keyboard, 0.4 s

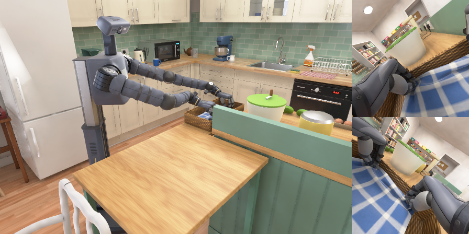R 247 608 1426, 45 89 -12, 83 -46 -32, 0, tips 13 39 123, 22 47 124, 3 49 125, -13 47 122, -28 49 109. L 373 609 1550, 33 89 -31, -71 45 54, 0, tips 17 -36 124, 21 -50 125, 4 -44 124, -13 -48 122, -28 -50 110. Base. Camera 679, -1 40 92, 100 2 0

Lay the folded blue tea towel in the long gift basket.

R> z26 thumb -1 -32 9 index 1 29 4 middle 1 21 3 ring 0 16 0 little 1 14 0 L> z26 thumb -2 30 9 index 1 -29 5 middle 0 -21 3 ring 0 -17 0 little 1 -14 0
